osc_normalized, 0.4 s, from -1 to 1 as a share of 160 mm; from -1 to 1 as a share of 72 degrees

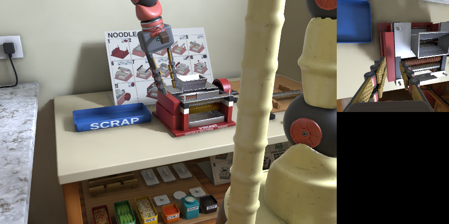R 515 132 143, 1 -26 -97, 8 -96 26, 32. Camera -359 430 432, 87 -30 -38, -32 -95 0

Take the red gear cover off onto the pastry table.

[0.001, -0.010, -0.004, 0.000, 0.000, 0.000, 0.52]
